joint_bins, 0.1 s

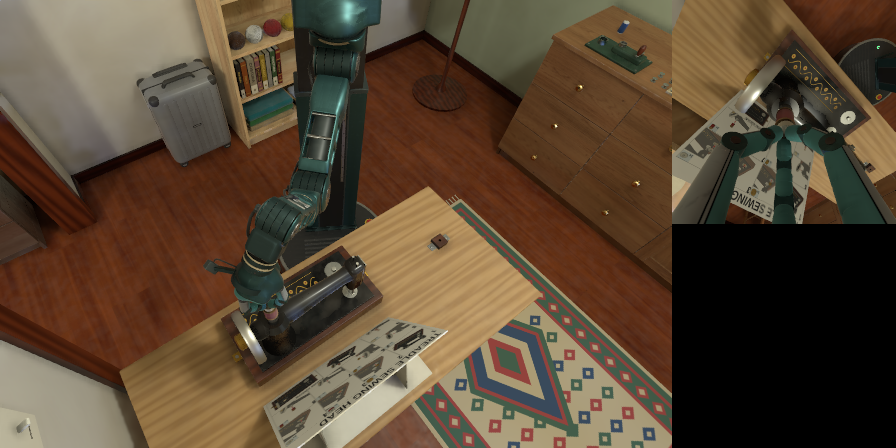R joints 17 61 77 -20 -102 -159, 624 -221 327, 1 1 -100, -67 74 0, 6, tips 0 -11 152, 9 5 153, -11 6 153. Torso joints 624. Base. Camera 950 -125 1113, -54 8 -84, 10 99 3

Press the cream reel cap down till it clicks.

129 129 126 129 129 128 9 128 128 128 128 128 128 128 128 128 128 128 128 128
